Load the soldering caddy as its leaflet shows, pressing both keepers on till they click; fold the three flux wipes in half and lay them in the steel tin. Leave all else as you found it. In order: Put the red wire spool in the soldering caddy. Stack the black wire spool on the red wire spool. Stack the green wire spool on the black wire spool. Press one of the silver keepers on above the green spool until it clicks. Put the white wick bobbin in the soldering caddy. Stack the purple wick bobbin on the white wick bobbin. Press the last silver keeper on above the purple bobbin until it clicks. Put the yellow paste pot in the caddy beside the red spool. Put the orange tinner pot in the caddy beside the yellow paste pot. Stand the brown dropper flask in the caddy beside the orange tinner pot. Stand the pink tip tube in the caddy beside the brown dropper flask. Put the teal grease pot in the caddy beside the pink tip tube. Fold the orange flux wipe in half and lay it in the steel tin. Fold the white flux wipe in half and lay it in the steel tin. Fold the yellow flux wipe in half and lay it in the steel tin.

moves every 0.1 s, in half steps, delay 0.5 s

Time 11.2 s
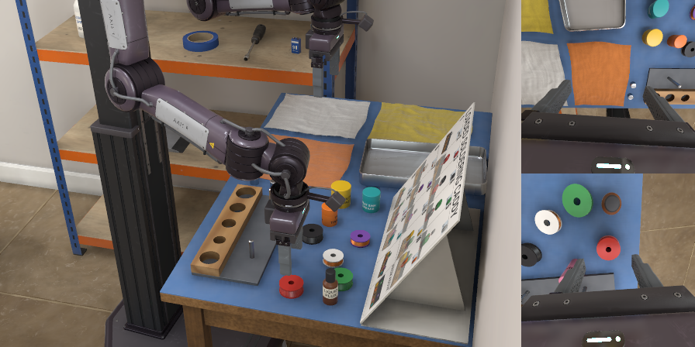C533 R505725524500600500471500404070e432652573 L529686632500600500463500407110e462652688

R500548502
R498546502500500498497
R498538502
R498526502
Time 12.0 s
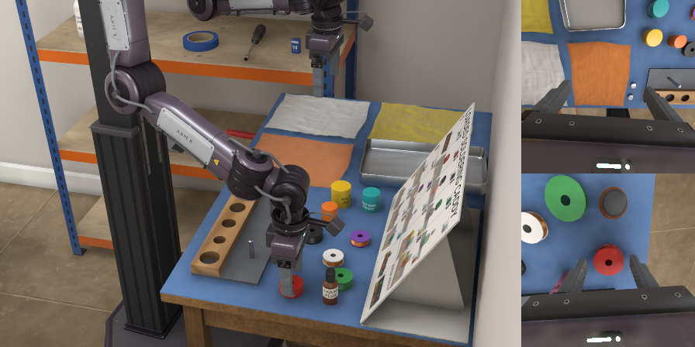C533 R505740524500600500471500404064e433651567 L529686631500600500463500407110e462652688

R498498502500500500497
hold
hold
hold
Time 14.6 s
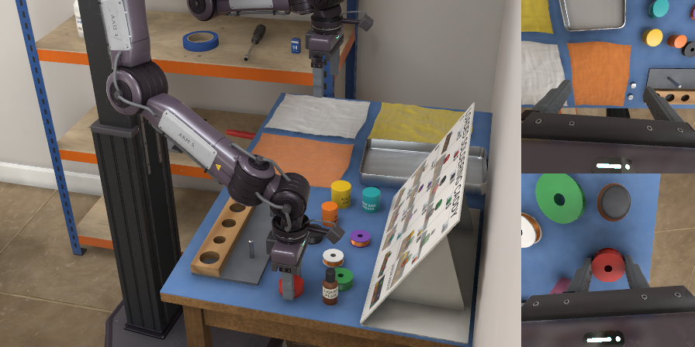C533 R505743524500600500471500404047e435651566 L529686632500600500463500407110e462652688

R498430504
R497436514
R495446526
R492460544
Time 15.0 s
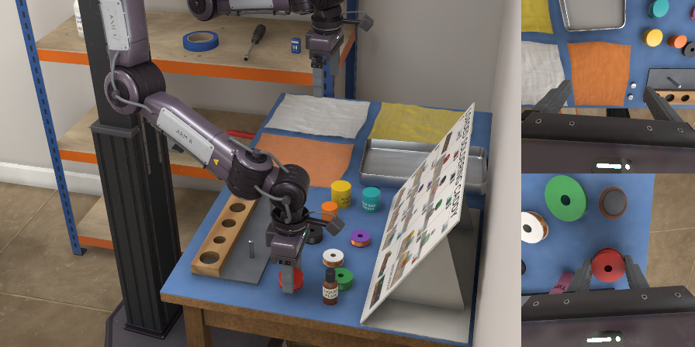C533 R505737524500600500471500404047e433652567 L529686631500600500463500407110e462652688

R489474563
R487484571
R485488573
R488488575
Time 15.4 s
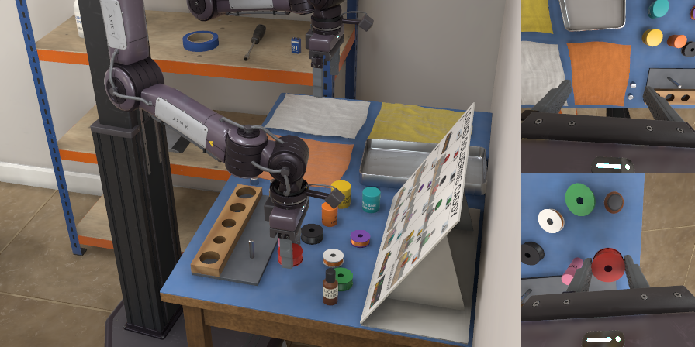C533 R505723526500600500471500404047e432652574 L529686631500600500463500407110e462652688

R488486575
R488486575
R488488575
R487488573
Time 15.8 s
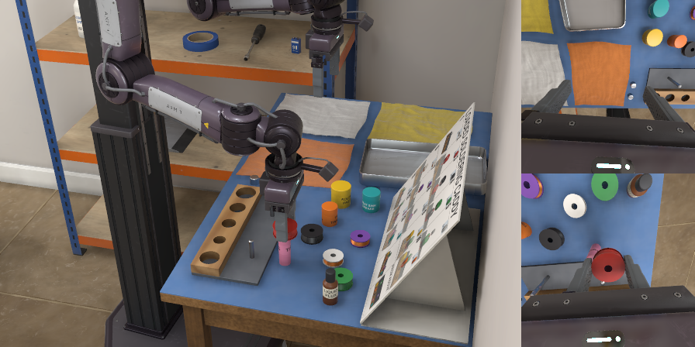C533 R502717539500600500471500404047e426653581 L529686632500600500463500407110e462652688

R485488573
R485490573
R488492575
R491494566
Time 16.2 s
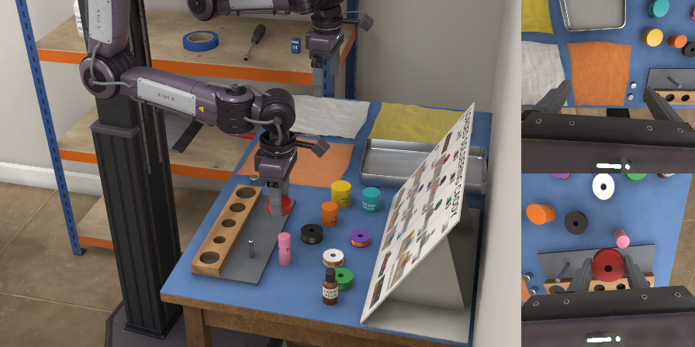C533 R500715555500600500471500404047e418651586 L529686632500600500463500407110e462652688

R491496557
R492496542
R495498526
R497498512
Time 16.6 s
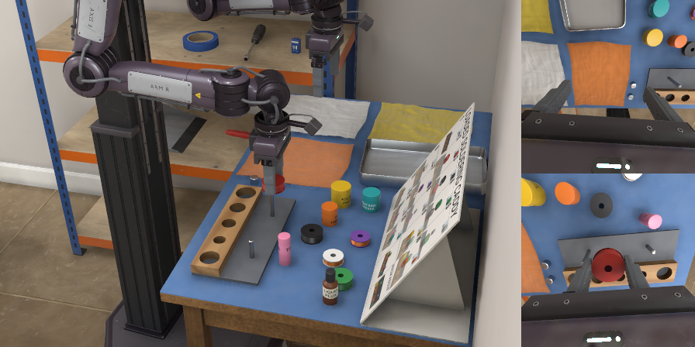C533 R497712571500600500471500404047e410649585 L529686632500600500463500407110e462652688

hold
hold
hold
hold
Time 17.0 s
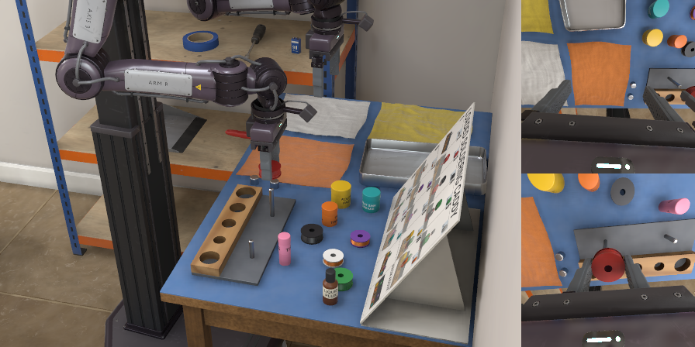C533 R496712582500600500471500404047e407649581 L529686632500600500463500407110e462652688

hold
R500500500
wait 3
R498504500
R498512502
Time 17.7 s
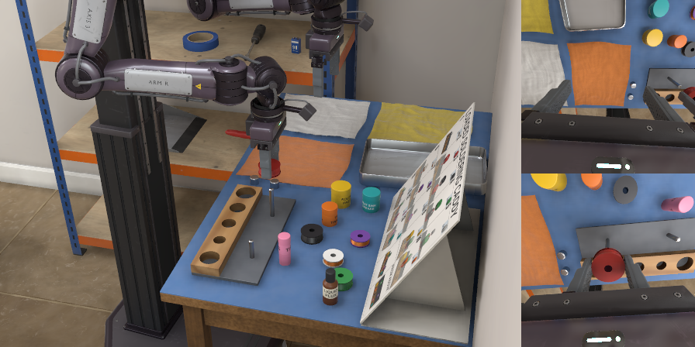C533 R496712583500600500471500404047e407648581 L529686632500600500463500407110e462652688

R498522502
R500532502
R500536502
R500534502
R498524500
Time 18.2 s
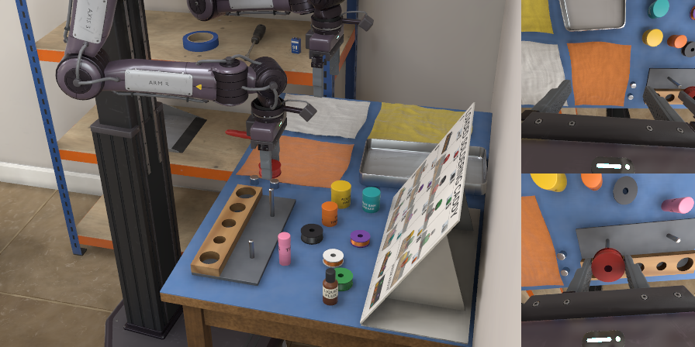C533 R496712583500600500471500404047e407649581 L529686632500600500463500407110e462652688

R498514502
R498506502
hold
hold
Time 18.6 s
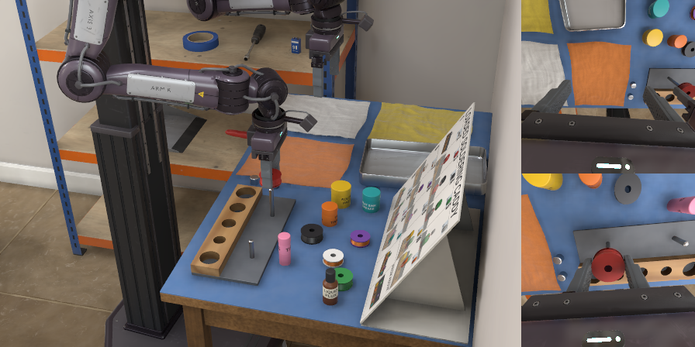C533 R496719583500600500471500404047e408649578 L529686632500600500463500407110e462652688

hold
R498502502
R498506502
R498510502
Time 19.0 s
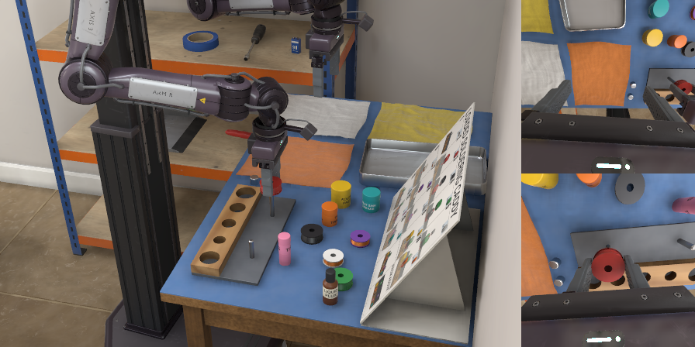C533 R496723583500600500471500404047e409649577 L529686632500600500463500407110e462652688

R498510502
R498510500
R498508500
R500504502
hold
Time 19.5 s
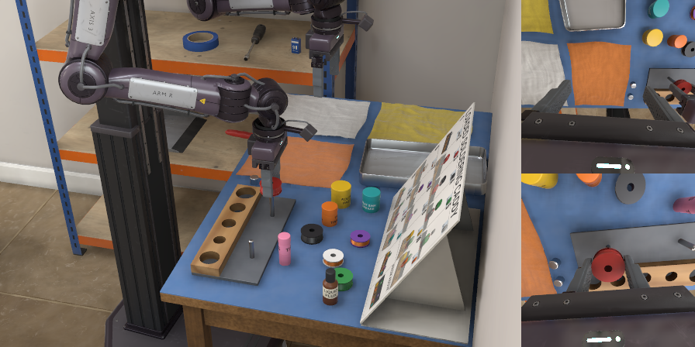C533 R496724583500600500471500404047e409649577 L529686632500600500463500407110e462652688

hold
hold
R498502500
R498508500
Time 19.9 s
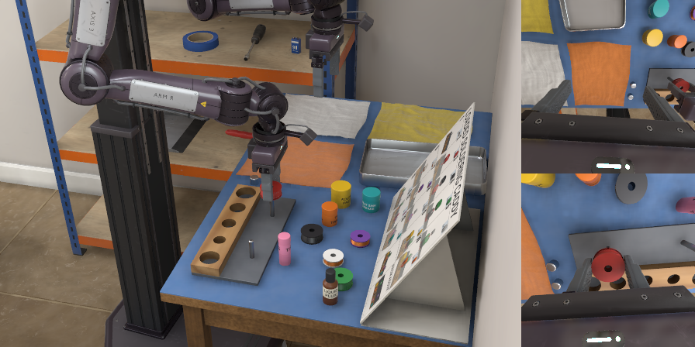C533 R496726583500600500471500404047e409649576 L529686632500600500463500407110e462652688

R498518500
R498524500
R498526502e511502485
R498526502
R498528500
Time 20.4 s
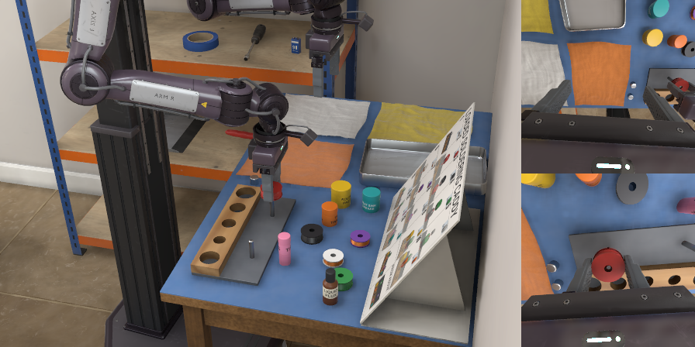C533 R496727583500600500471500404047e410649576 L529686632500600500463500407110e462652688

R498528502
R500528502
R500526500
R498518500
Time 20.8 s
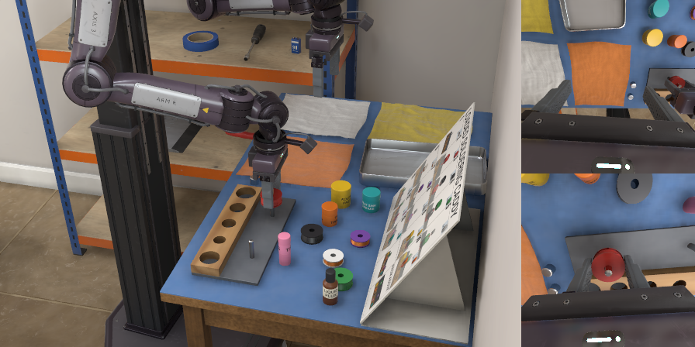C533 R496732584500600500471500404047e411650574 L529686632500600500463500407110e462652688

R498510502
R498506502
hold
hold
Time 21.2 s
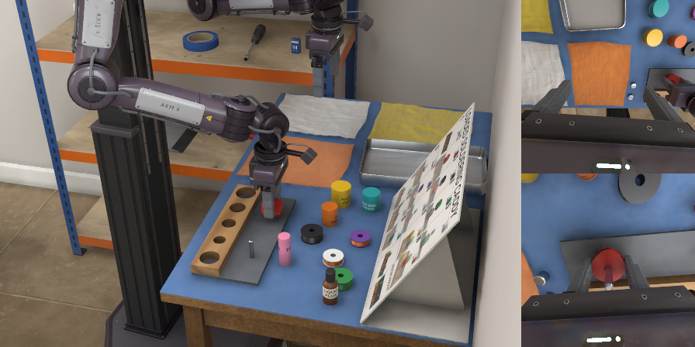C533 R496738584500600500471500404047e414650572 L529686632500600500463500407110e462652688

R498502502
R498500502500500500515
hold
hold
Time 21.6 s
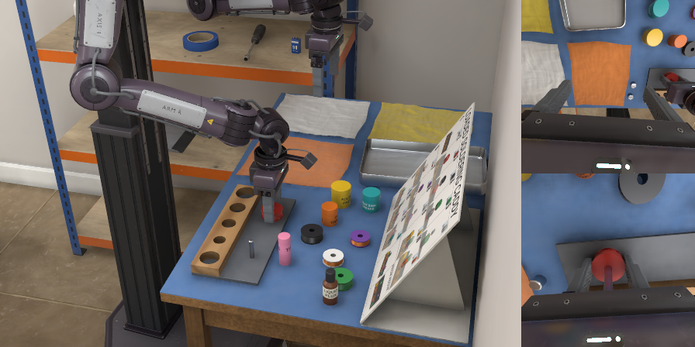C533 R496740583500600500471500404047e415650572 L529686632500600500463500407110e462652688

hold
hold
hold
hold
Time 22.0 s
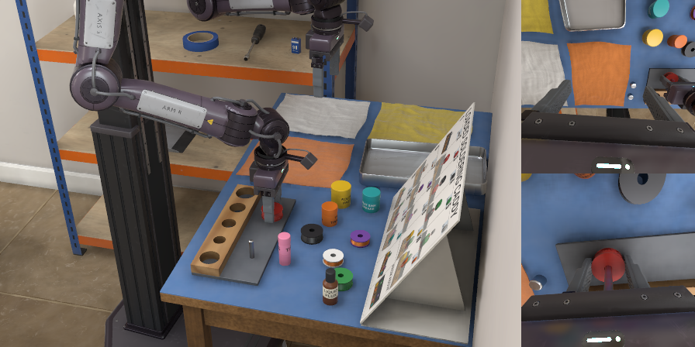C533 R496740583500600500471500404047e414650572 L529686632500600500463500407110e462652688

hold
R498490500
R498480500
R498464502
R498448502
R498434502
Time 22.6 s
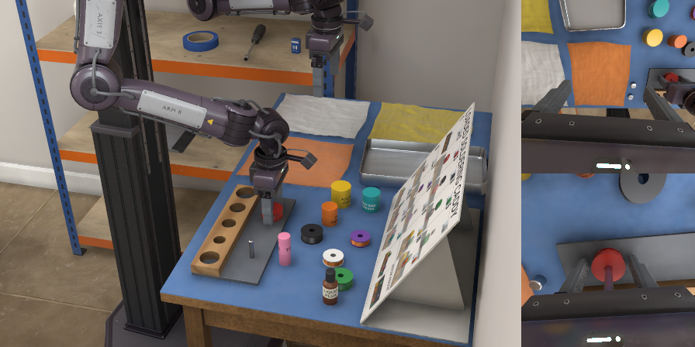C533 R496740584500600500471500404062e414650572 L529686632500600500463500407110e462652688

R500430500500498500500
R510440492500494500500
R521456481500488500500
R537474470500480500500
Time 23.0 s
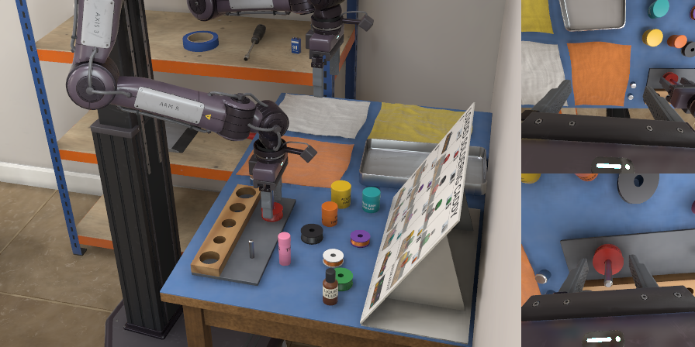C533 R496736583500600500471500404062e413650573 L529686632500600500463500407110e462652688

R548490460500474500500
R554498453500470500500
R554500453500470500500
R550504458500474500500
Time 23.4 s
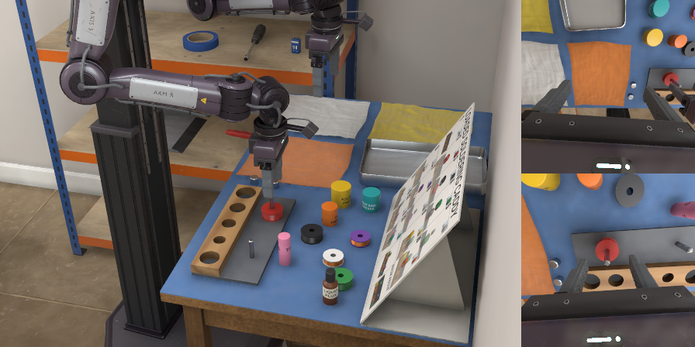C533 R498721582500600500474500403062e409649577 L529686632500600500463500407110e462652688

R544512462498476500500
R529526475498484500500
R513536487500492498500
R502532496
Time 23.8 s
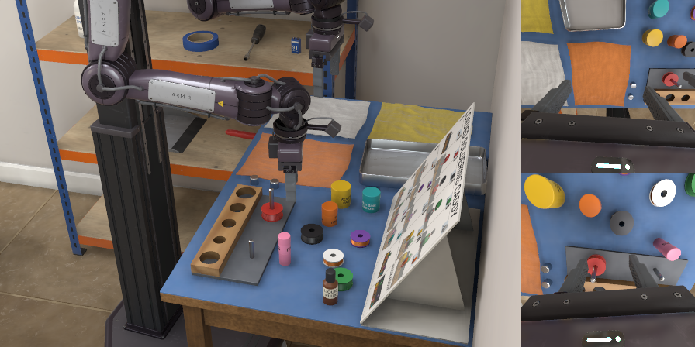C533 R509719573500600500494500400062e419652580 L529686632500600500463500407110e462652688

R498520500
R498510500
R498502500
hold
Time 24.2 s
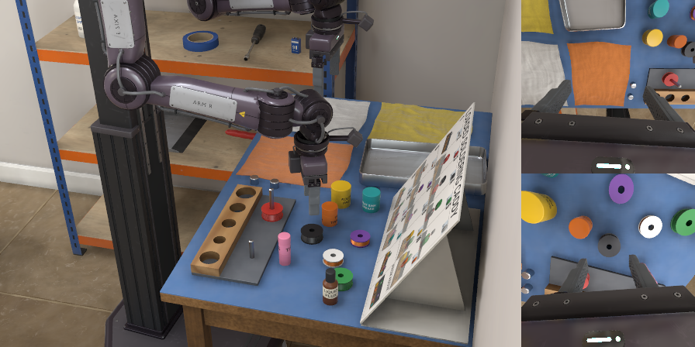C533 R517723566500600500509500400062e430653576 L529686632500600500463500407110e462652688

hold
R498504502
R498510502
R498520500
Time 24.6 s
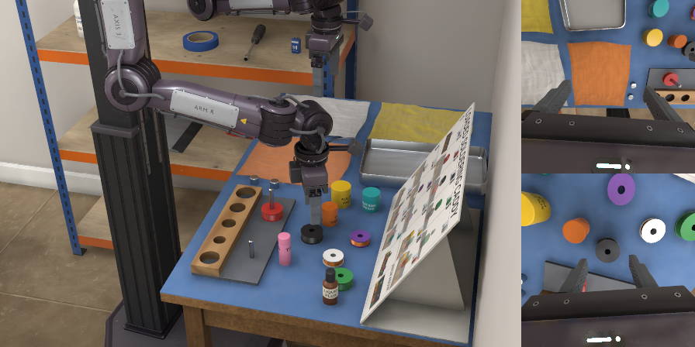C533 R517728565501600500510500400062e431652573 L529686632500600500463500407110e462652688

R500528500
R500538502
R500542502500500500500
R498540500
R498532500
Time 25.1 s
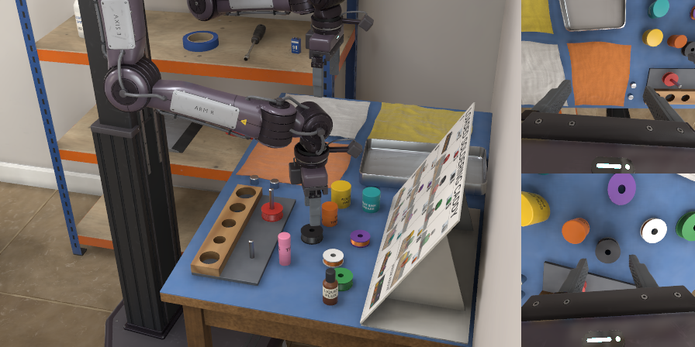C533 R517729565500600500510500400062e431652573 L529686632500600500463500407110e462652688

R498522502
R498512502
R498504502
hold
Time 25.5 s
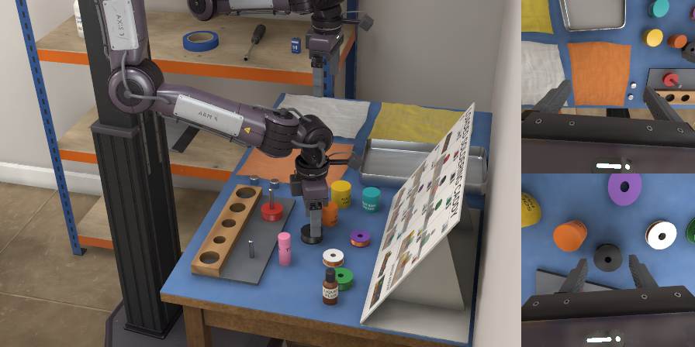C533 R517737565500600500510500400062e434652570 L529686632500600500463500407110e462652688

hold
R498498500500500500497
hold
hold
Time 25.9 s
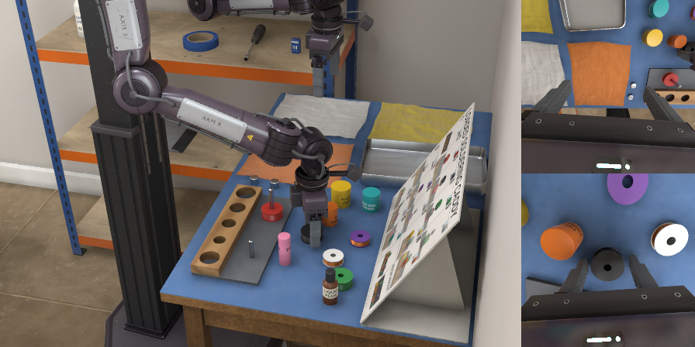C533 R517742565500600500510500400062e435652568 L529686632500600500463500407110e462652688

R500500502500500500497
hold
R498498502500500500497
hold
R498498500500500500497
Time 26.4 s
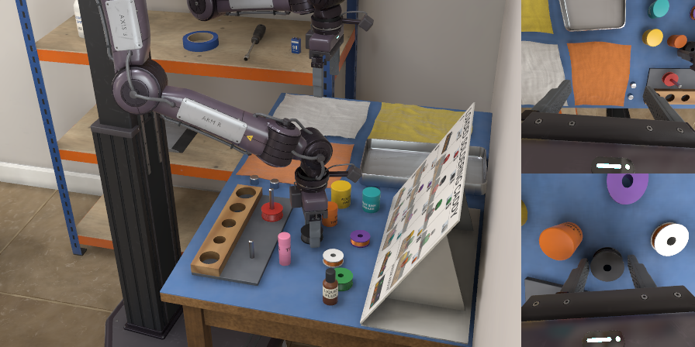C533 R517743565500600500510500400059e435652568 L529686632500600500463500407110e462652688

hold
R500498500500500500497
hold
R498498502500500500497
